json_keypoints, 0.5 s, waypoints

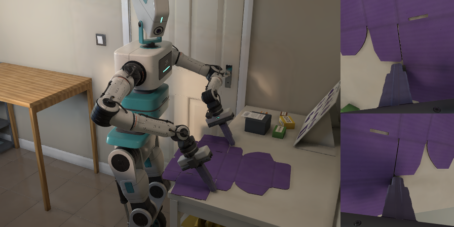R 468 -403 856, 54 -1 -84, 84 -2 54, 0. L 485 6 856, 48 -1 -88, -88 3 -48, 0. Base. Camera 666 -1633 1694, -27 88 -39, 96 29 0
{"right": {"points": [403.0, -401.5, 956.7, 459.4, -402.7, 850.4, 476.2, -403.1, 861.2]}, "left": {"points": [426.9, 8.0, 960.6, 476.0, 6.5, 850.7, 493.5, 6.0, 860.3]}, "base": [0.0, 0.0, 0.000]}

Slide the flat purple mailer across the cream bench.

{"right": {"points": [383.6, -401.6, 985.3, 439.1, -404.5, 878.4, 455.9, -405.4, 889.1]}, "left": {"points": [422.7, 8.2, 987.4, 470.2, 5.1, 876.8, 487.9, 3.9, 886.2]}, "base": [-0.1, 0.0, 0.000]}
